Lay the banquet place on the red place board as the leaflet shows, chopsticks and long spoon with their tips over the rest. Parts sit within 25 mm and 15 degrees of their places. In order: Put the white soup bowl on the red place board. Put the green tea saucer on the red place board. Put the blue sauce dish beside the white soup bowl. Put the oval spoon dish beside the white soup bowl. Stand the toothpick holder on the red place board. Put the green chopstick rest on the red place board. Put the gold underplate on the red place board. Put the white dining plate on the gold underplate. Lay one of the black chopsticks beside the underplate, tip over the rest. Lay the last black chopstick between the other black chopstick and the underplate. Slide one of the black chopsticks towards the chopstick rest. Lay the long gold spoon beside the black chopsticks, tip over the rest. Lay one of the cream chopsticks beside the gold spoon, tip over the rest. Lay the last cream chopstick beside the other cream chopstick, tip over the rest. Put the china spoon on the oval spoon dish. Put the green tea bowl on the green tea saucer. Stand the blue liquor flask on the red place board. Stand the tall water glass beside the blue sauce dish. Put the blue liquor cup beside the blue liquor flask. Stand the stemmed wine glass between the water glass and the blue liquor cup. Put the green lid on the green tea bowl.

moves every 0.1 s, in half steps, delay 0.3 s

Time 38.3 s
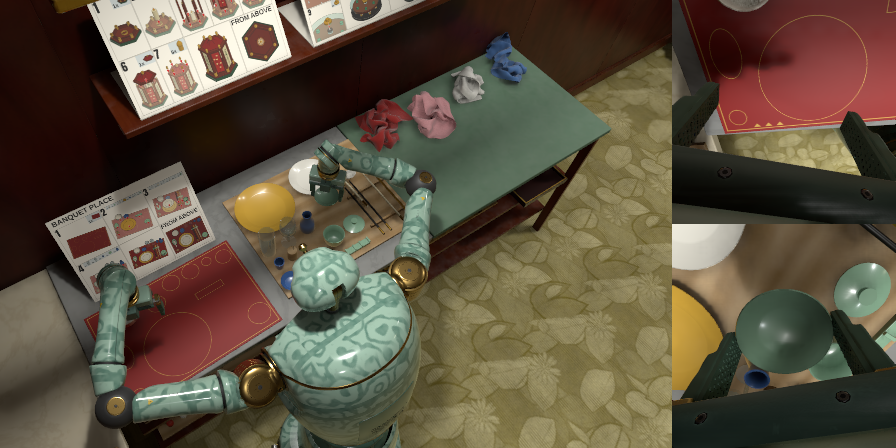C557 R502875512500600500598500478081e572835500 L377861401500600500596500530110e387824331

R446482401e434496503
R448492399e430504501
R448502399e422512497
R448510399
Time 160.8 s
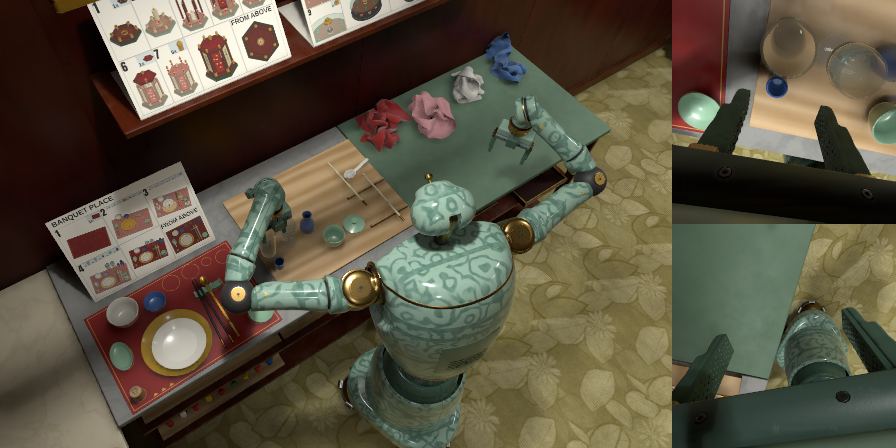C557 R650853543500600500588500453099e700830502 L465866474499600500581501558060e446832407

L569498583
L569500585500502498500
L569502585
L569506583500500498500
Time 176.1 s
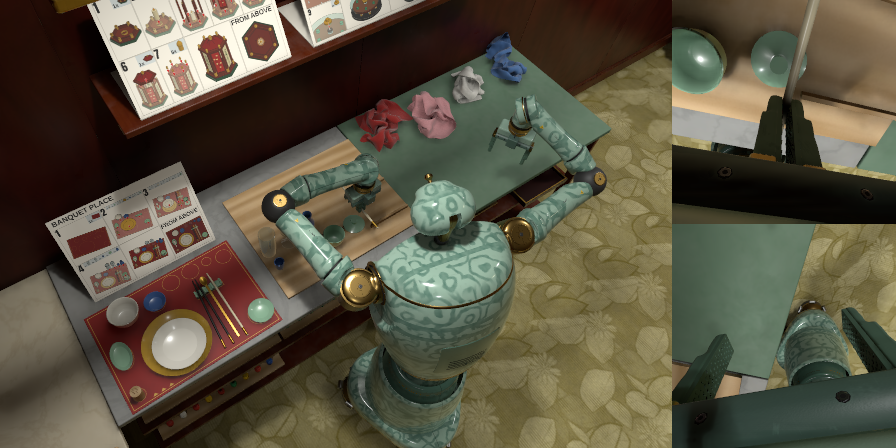C557 R650853543500600500588500453099e700831503 L529876503500600503581499559006e468819464

L415478427498496502500
L415482427
L413486427498498502500
L413488427
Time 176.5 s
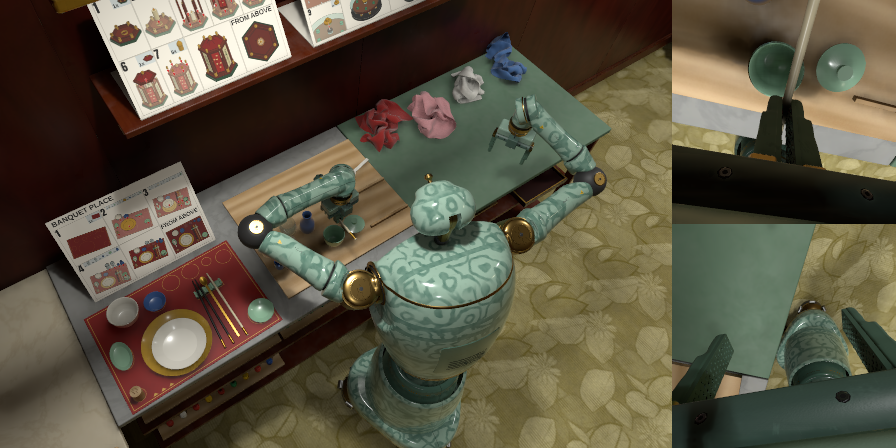C557 R650853543500600500588500453099e700831503 L511870488499600503580498560006e454818441

L413492427500498502500
L413498427500496504500
L413502425
L413508427
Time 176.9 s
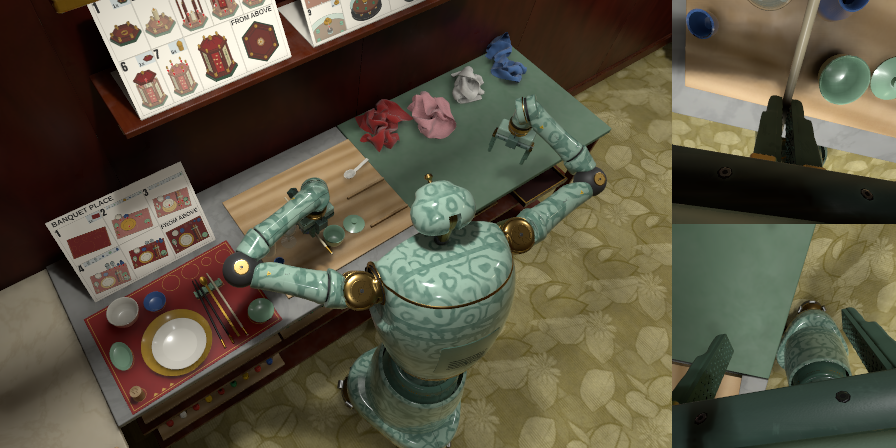C557 R650853543500600500588500453099e700831503 L492867473499600504579498562006e447824415

L413512427498498502500
L415520427
L417528429500498502500e539544417
L417536431500496504500e545532419
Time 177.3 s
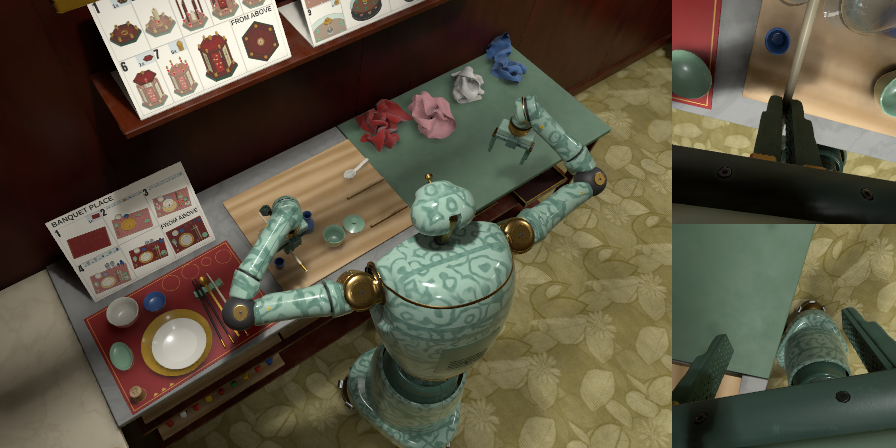C557 R650853543500600500588500453099e700831503 L473868458498600505578499563006e449837391

L419546433e545522431
L425558437e545528443
L431568441500498502500
L441578451
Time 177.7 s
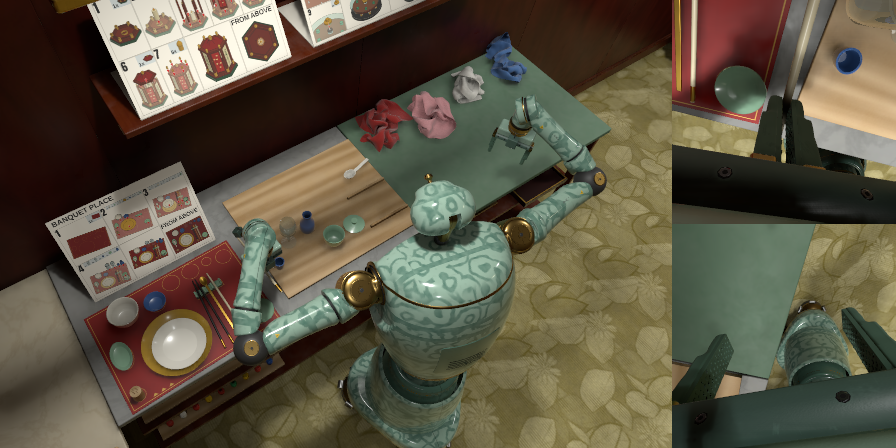C557 R650853543500600500588500453099e700831503 L455874443497600505577499564006e457847373

L453582461e532556481
L470572472e528554488
L484552484e520540494
L494528492500500502500
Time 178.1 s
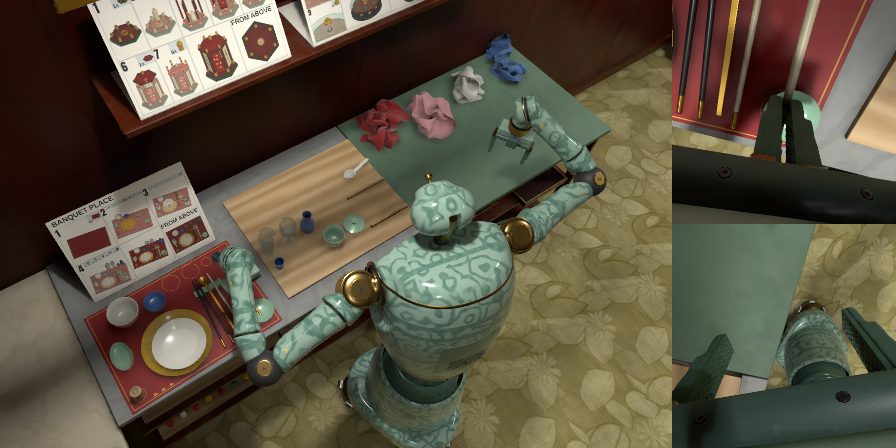C557 R650853543500600500588500453099e700831503 L439890430497600505576499565006e468858363

L498508498
hold
hold
L500510502
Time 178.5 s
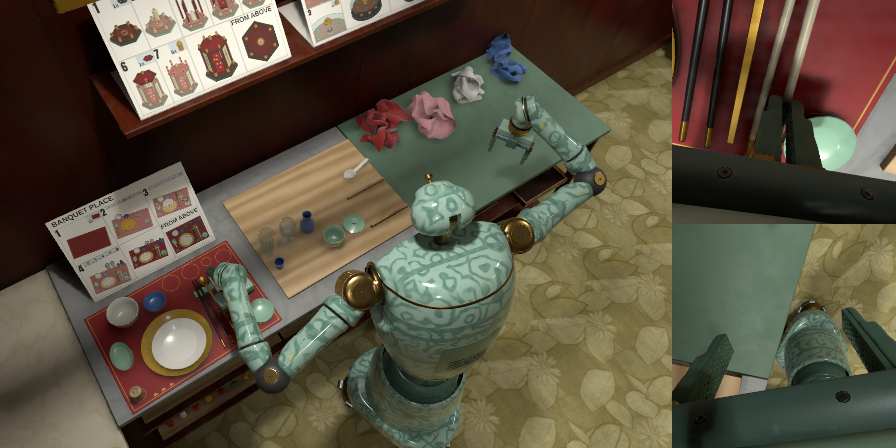C557 R650853543500600500588500453099e700831503 L436900427496600505576499565006e470863362

L502520504500498500500
L502522502
L502520502
L502516502500500502500
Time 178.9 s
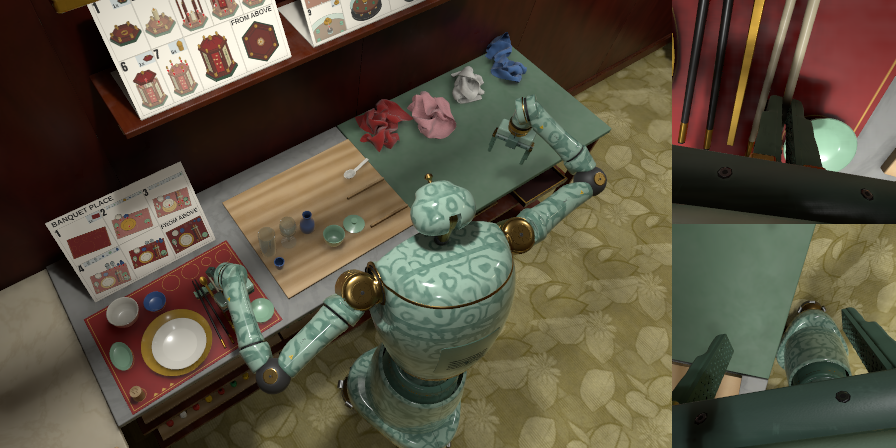C557 R650853543500600500588500453099e700831503 L436901428496600505576500566006e470864362

L500512500
L500506500
L500502498500500500510
L500500500500500500504
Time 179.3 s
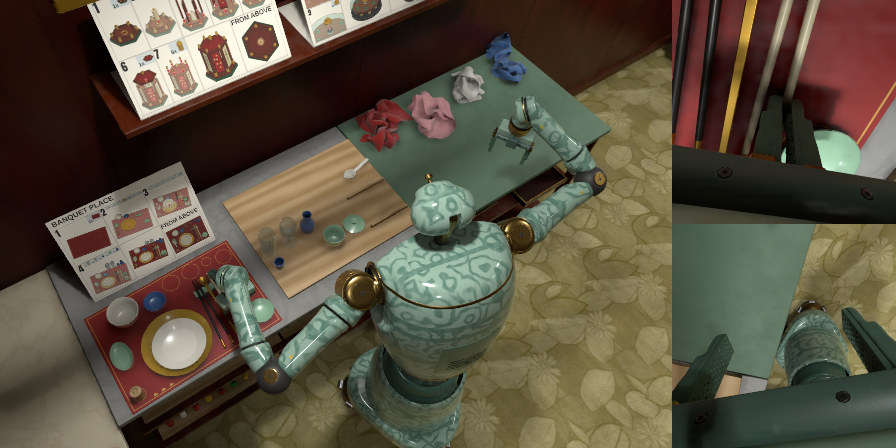C557 R650853543500600500588500453099e700831503 L436906429495600505575500566006e471865362

Le502508502
hold
hold
hold
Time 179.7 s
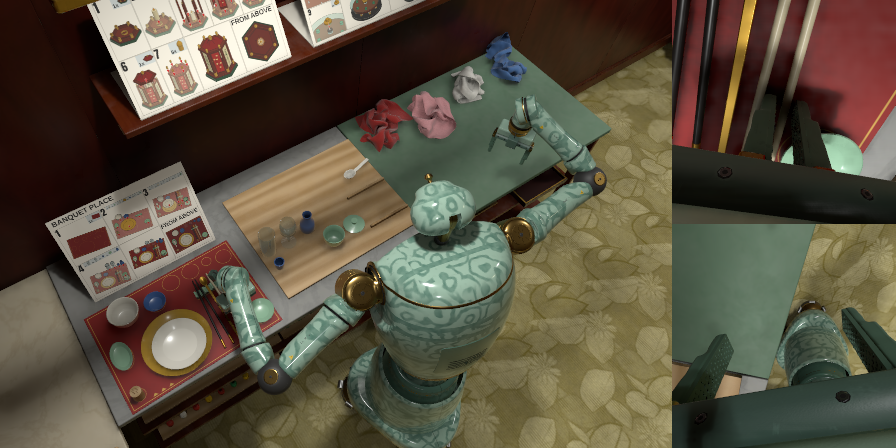C557 R650853543500600500588500453099e700831503 L436906428495600505575500566016e471865362

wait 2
L502472502
L504444508500502500500
L514424528500510498500e468454513
L523418550500516498536e455450533
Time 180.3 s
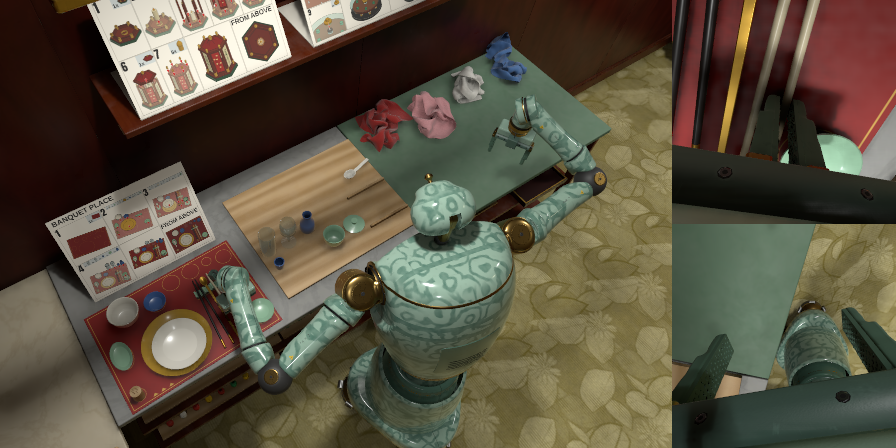C557 R650853543500600500588500453099e700830502 L436906429495600505575500566010e471866363

L529420566498520498500e447444547
L535428575498524498500
L539436581498526498500
L541444585500528498500
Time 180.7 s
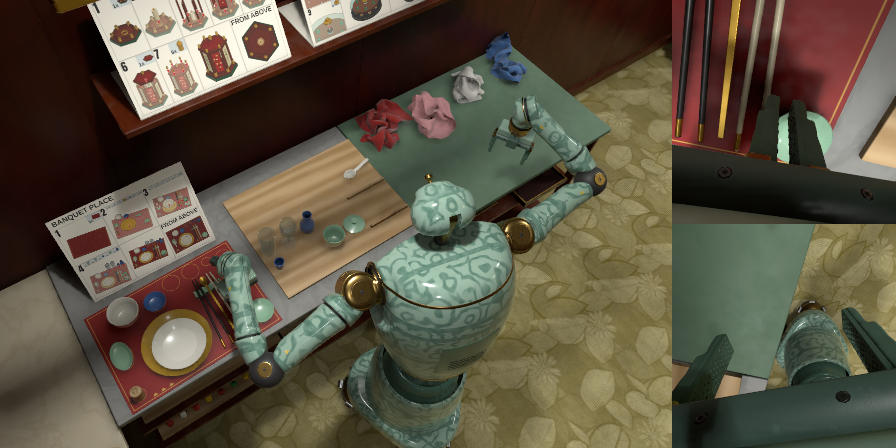C557 R650853543500600500588500453099e700831503 L439891434496600506579500561024e465857366

L543452589500528500500
L543456591500530500500
L544460593500530498500
L546466595500530498500
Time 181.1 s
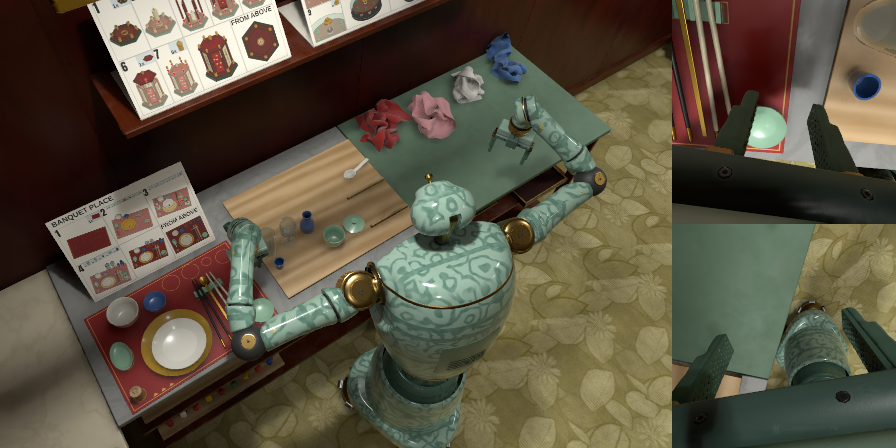C557 R650853543500600500588500453099e700831503 L448876454498600505591500542046e451841385

L546472595500530498500
L546476595500530500500e500452598
L546482597500532500500e504456598
L546488599500532500500
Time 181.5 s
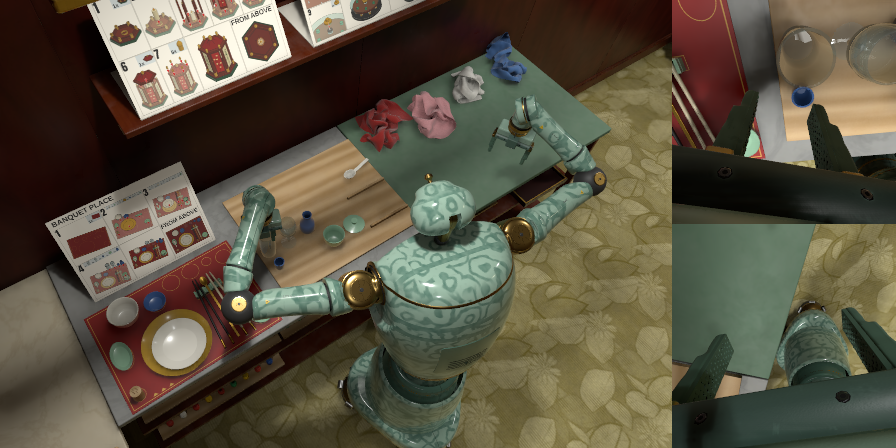C557 R650853543500600500588500453099e700831503 L457869472499600504597500524046e447833401

L546496599500532500500
L546502599502532500500
L546508599502532500500
L544516597502530500500
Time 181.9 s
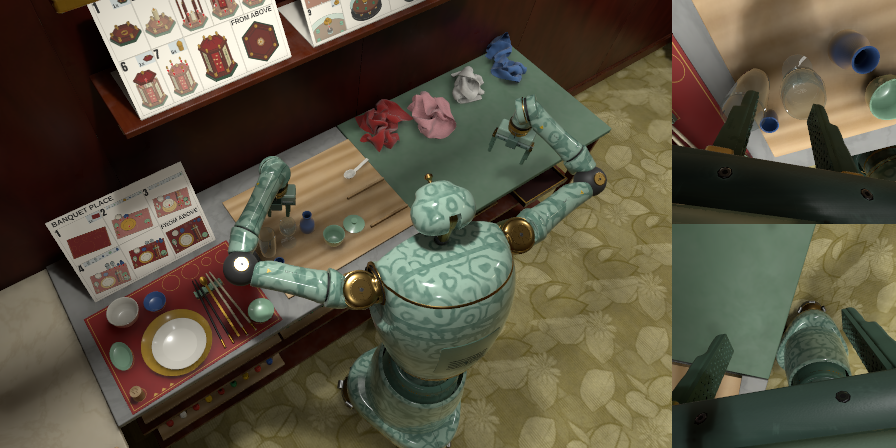C557 R650853543500600500588500453099e700831503 L469864496500600502600500497046e449823429

L544524595500530500500
L542532595500530502500
L542542593502530502500
L539548587502528502500
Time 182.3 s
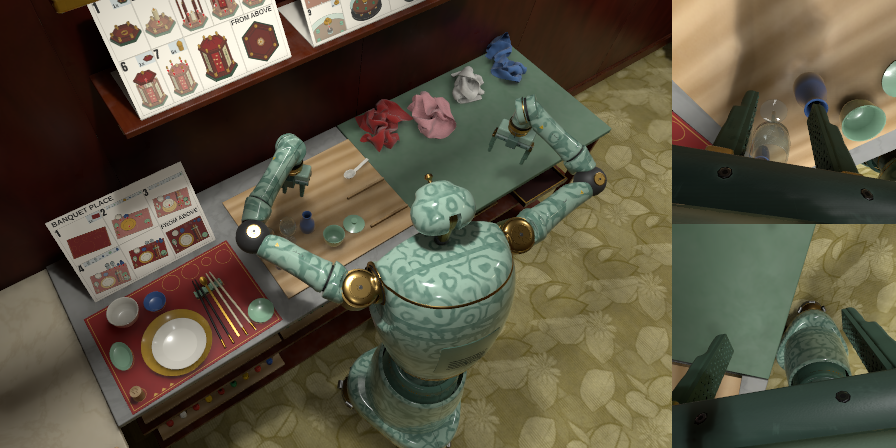C557 R650853543500600500588500453099e700831503 L478866515501600501597499477046e455822446

L535556581502526502500
L529560574502524502500
L521552554502518502500
L513536536502512502500
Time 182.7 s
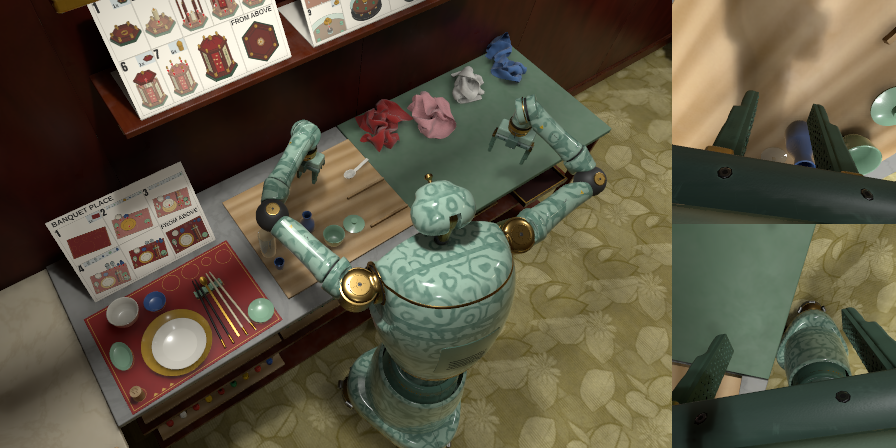C557 R650853543500600500588500453099e700831503 L489876537501600499588499453046e470830470

L504518518
hold
hold
hold
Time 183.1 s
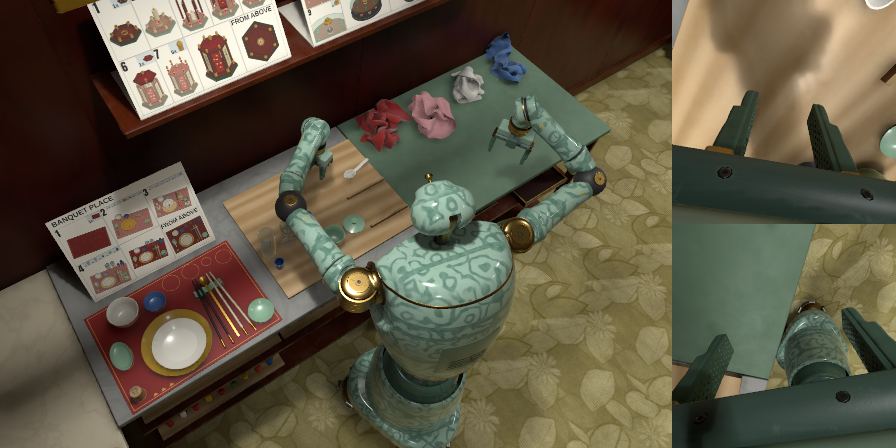C557 R650853543500600500588500453099e700831503 L494886548500600499582499443046e479836477

hold
hold
L498498498
L498498500
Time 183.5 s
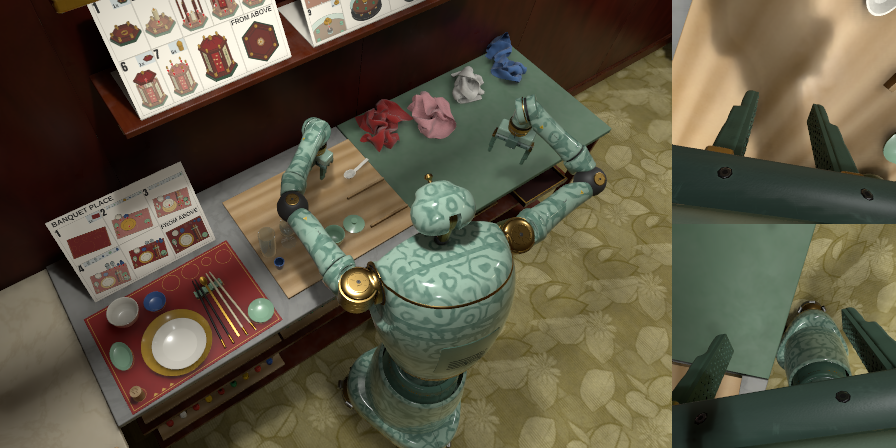C557 R650853543500600500588500453099e700831503 L494887548500600500582500443046e478836477

L498498500
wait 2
B500500495
B500500482
B500501464
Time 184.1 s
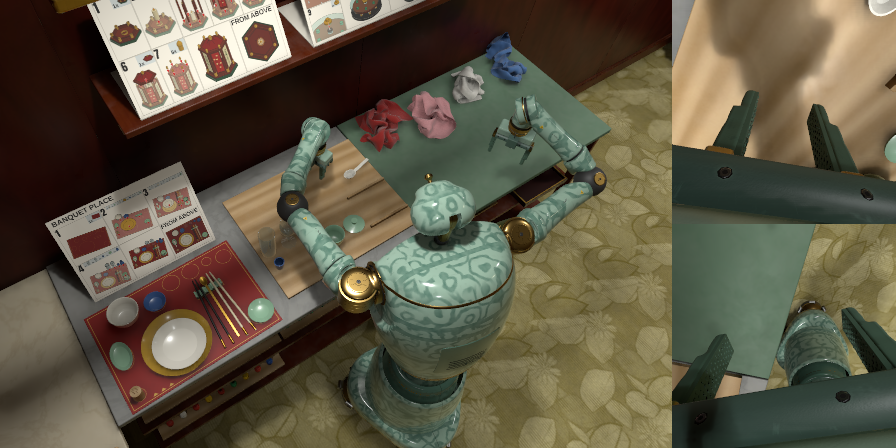C557 R650853543500600500588500453099e700831503 L494886548500600500582500443046e478836477

B500501450
B500501442
B500501441
B500501447
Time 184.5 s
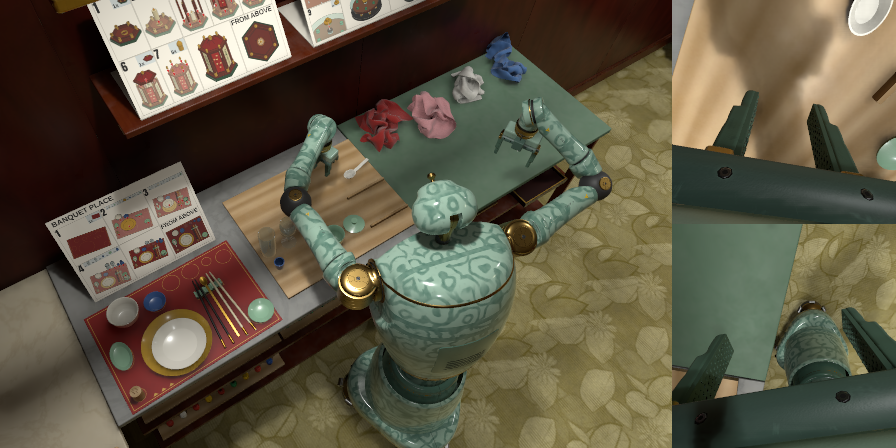C557 R657853540500600500585500448099e705831496 L501887553500600500579500439046e482836483

B500500460
B500500478
hold
hold
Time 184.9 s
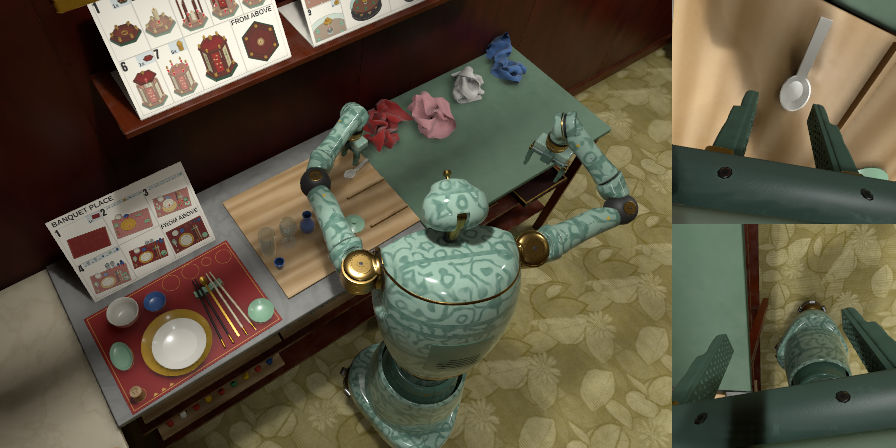C557 R680853525500600500574500433099e720831472 L529886567500600500566500425046e498836503

hold
hold
L502510500
L502520500
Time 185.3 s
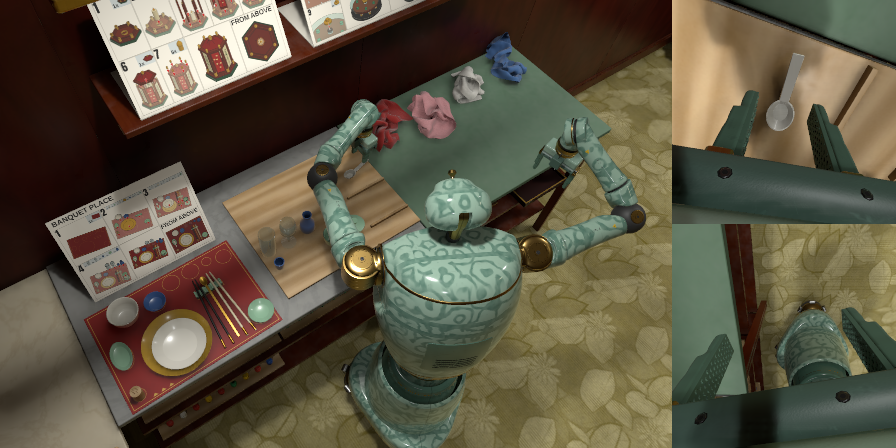C557 R682853523500600500573500431099e720831470 L532886568500600500565500424046e499836504

L502520500
L502516500
hold
L500502498
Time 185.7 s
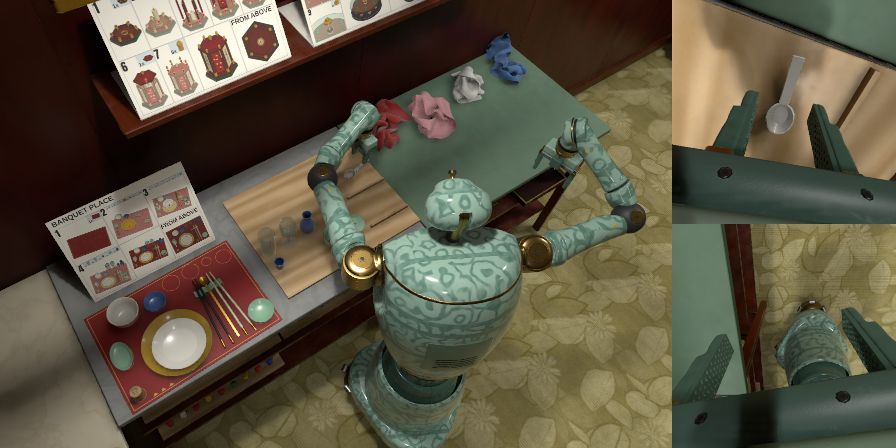C557 R682853523500600500573500431099e720831471 L533889569500600500565500424046e500838504

hold
hold
hold
hold
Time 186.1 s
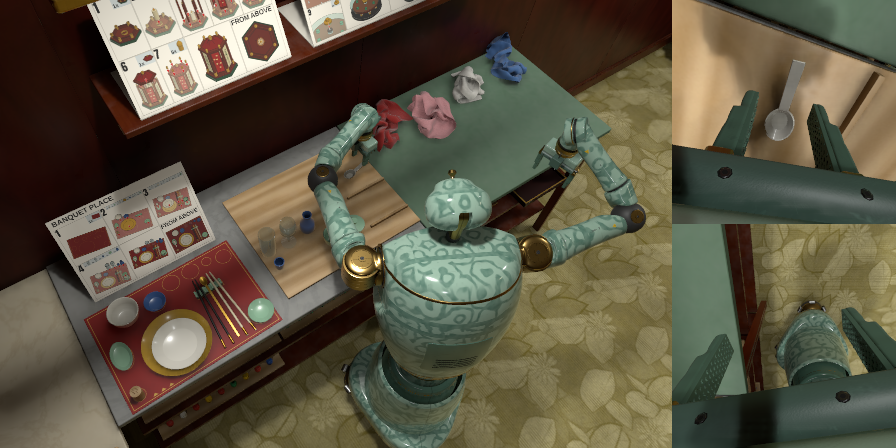C557 R682853523500600500573500431099e720831471 L533891569500600500565500424046e500839504

hold
L502498498
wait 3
L502512500500500500487
L506524500500498500500
L506526500
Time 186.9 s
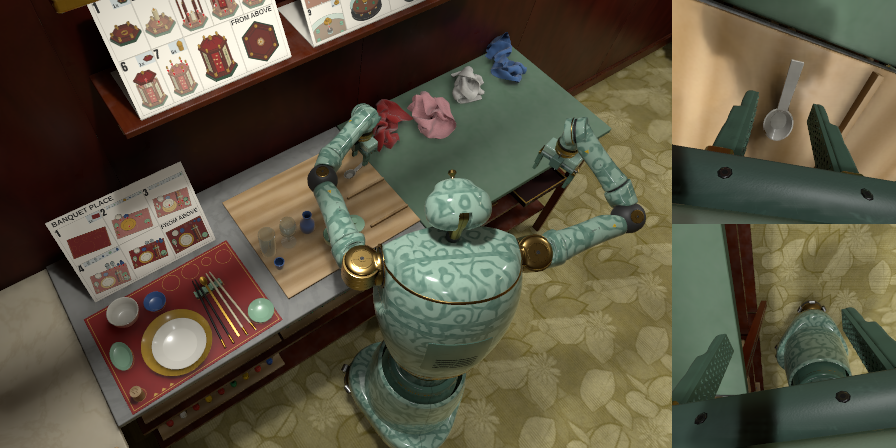C557 R682853523500600500573500431099e720831471 L533891568500600500565500424046e500839504

L502524498
L500524498
L500524498
L500522500
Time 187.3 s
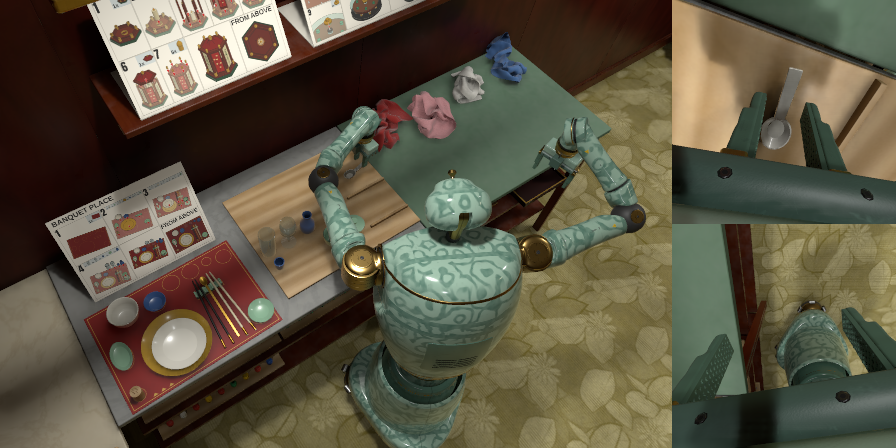C557 R682853523500600500573500431099e720831471 L534895569500600500565500424033e500841504

L500518500
hold
L500502498
hold
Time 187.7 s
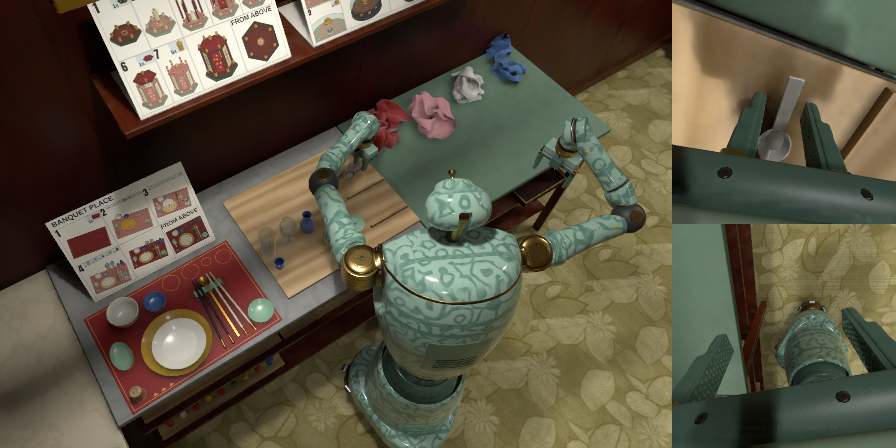C557 R682853523500600500573500431099e720831471 L534901569500600500565500424033e501844504

L500500498500500500468
hold
hold
hold
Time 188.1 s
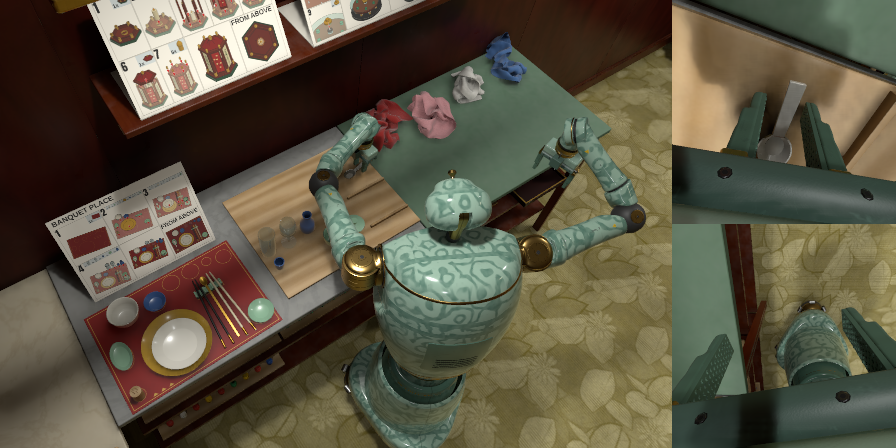C557 R682853523500600500573500431099e720831471 L534902569500600500565500424033e501845504

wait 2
L500474498
L498450496500504500500
L494434488500512500500
L492432480500520500500
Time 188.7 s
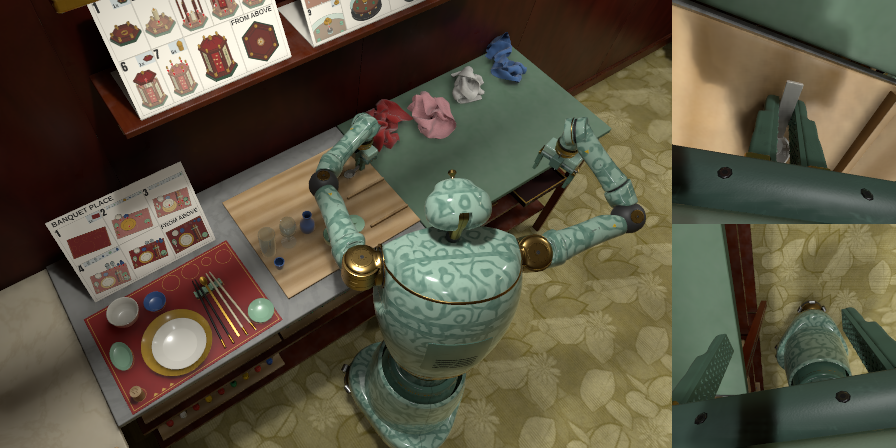C557 R682853523500600500573500431099e720831471 L534902568500600500565500424011e500844504

L488444472500528500500
L485462468500534500500
L483478466498536500500
L483486466498536500500
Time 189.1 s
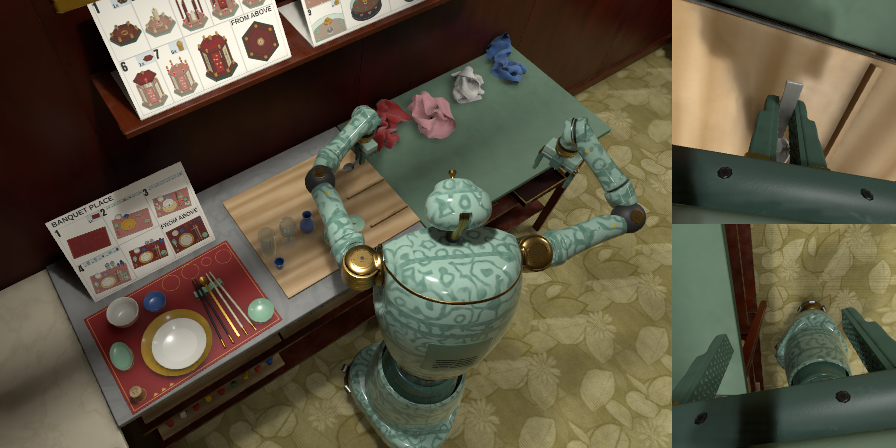C557 R682853523500600500573500431099e720831471 L533888566500600501557501418011e495837502

L485490468498534500500
L488492470498530500500
L490494476500524500500
L492496484500516500500
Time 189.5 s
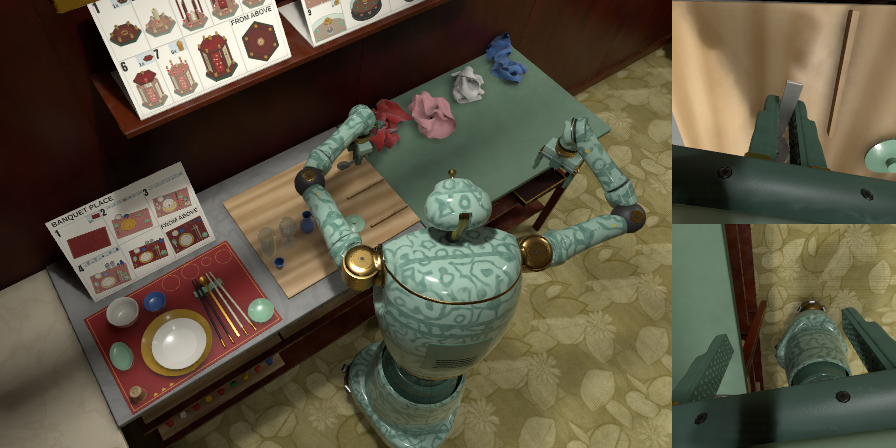C557 R682853523500600500573500431099e720831471 L530884559500600501536501407011e489837499

L496496492498508500500
hold
hold
L500500498
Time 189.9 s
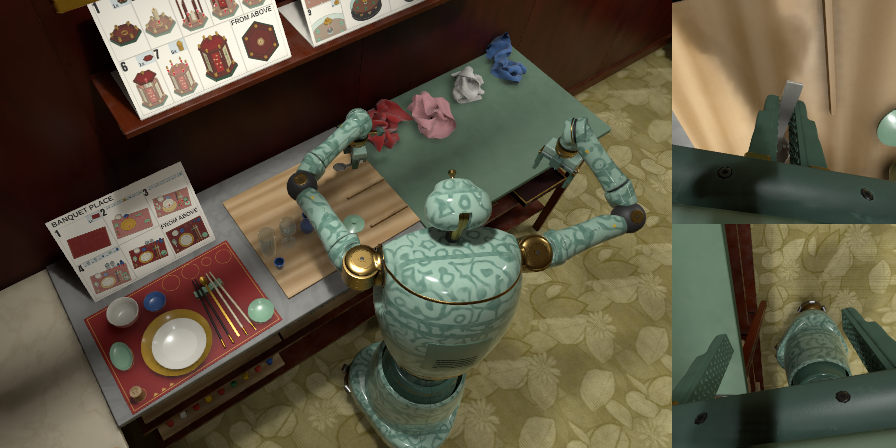C557 R682853523500600500573500431099e720831471 L527882554500600500517501402011e484837496

hold
B498505503
B494514508
B490523514
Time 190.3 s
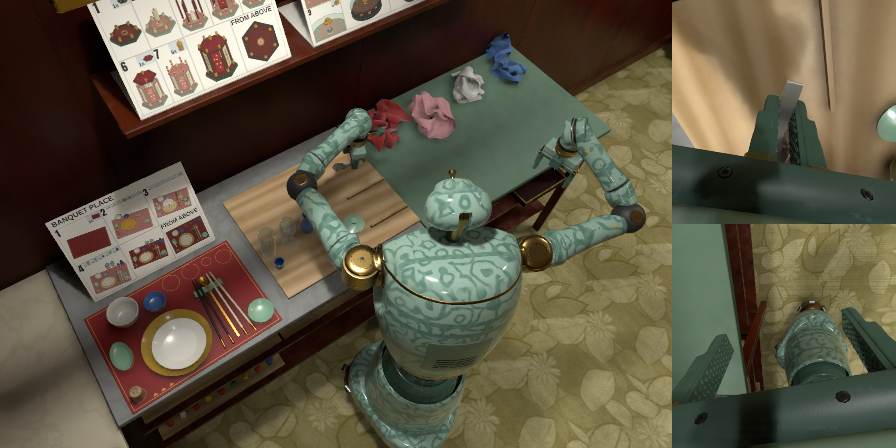C557 R682853523500600500573500431099e720831471 L527882554500600500517500401011e484837496

L494498496502500498500 B487531520
B484537525
B480543528
B478548531
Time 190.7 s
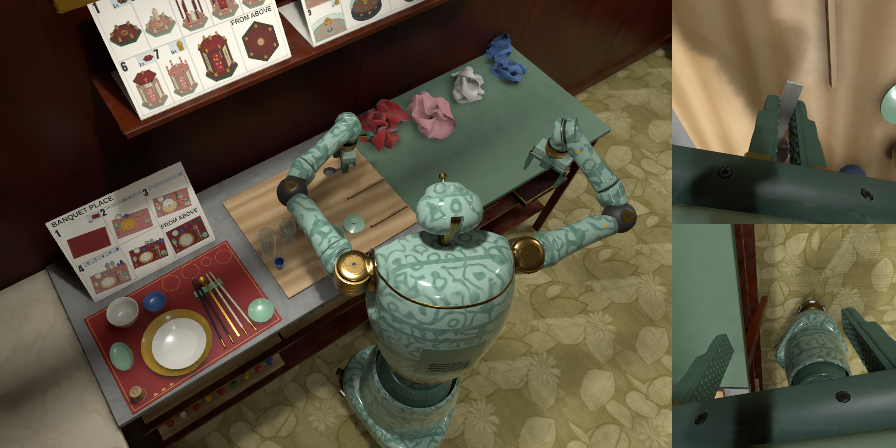C557 R669853522499600500575500434099e709831471 L512882547500600500521500402011e472837487

B477551533
B477551533
B478549532
B480546530
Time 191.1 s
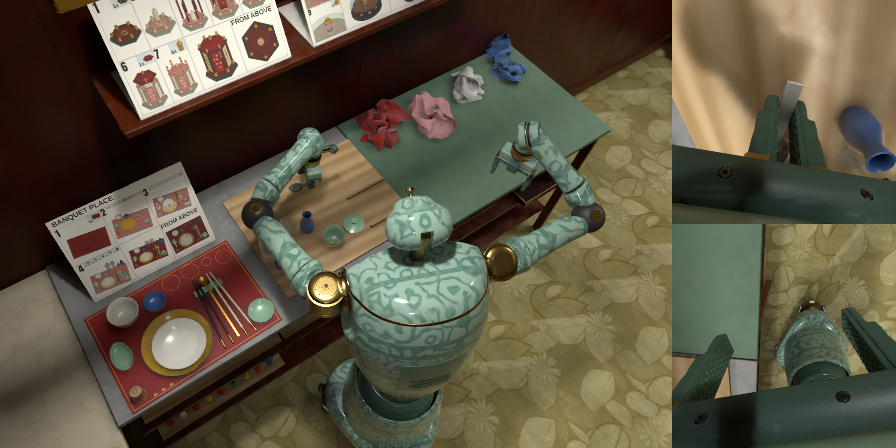C557 R643853518500600500580500441099e691831470 L485882530500600500529500404011e453837471

B482541527
B484535523
B488527518
B493518511
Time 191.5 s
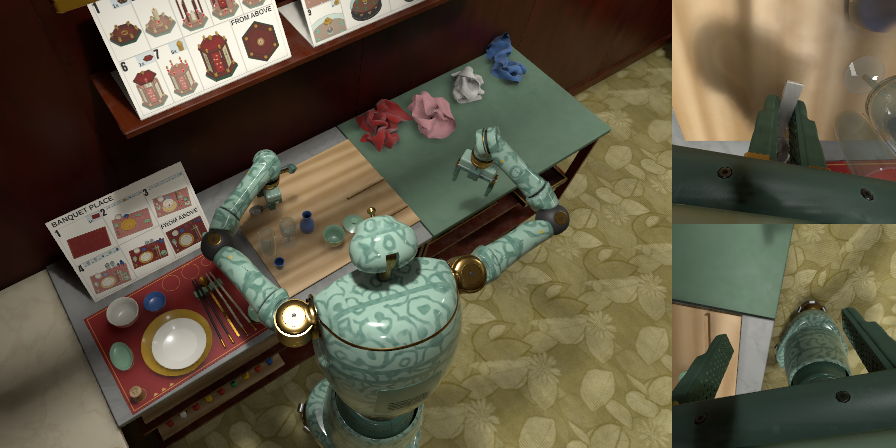C557 R613853510500600500586500448099e665831468 L455882508500600501538500407011e428837445

B496509505
B498507504
B498513508
B497523514
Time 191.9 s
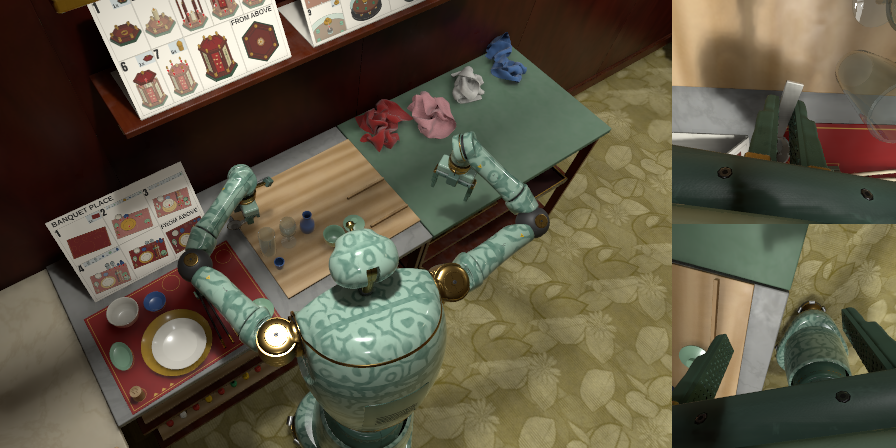C557 R599853506500600500588500452099e650831465 L441882496500600501542501409011e415837429

B496534521
B494543526
B492549530
B491554533
